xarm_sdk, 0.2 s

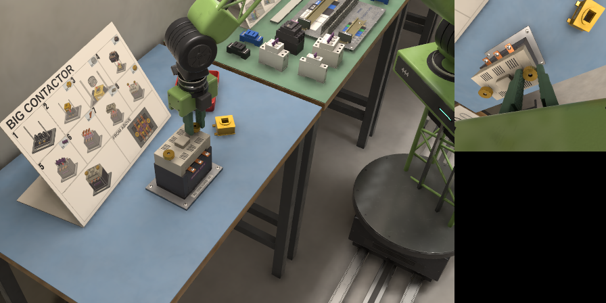R 900 96 127, 0 0 -100, -90 -43 0, 24. Base. Camera 1154 1017 1024, -24 -66 -71, -94 34 1
arm.set_servo_cartesian([900.1, 96.2, 127.5, 179.9, 0.1, -64.7])
arm.set_gripper_position(200)
base.move(0.0, 0.0, 0.0)

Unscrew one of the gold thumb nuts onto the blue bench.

arm.set_servo_cartesian([900.2, 96.1, 127.6, 179.9, 0.1, -44.3])
arm.set_gripper_position(128)
base.move(-0.1, -0.2, 0.0)
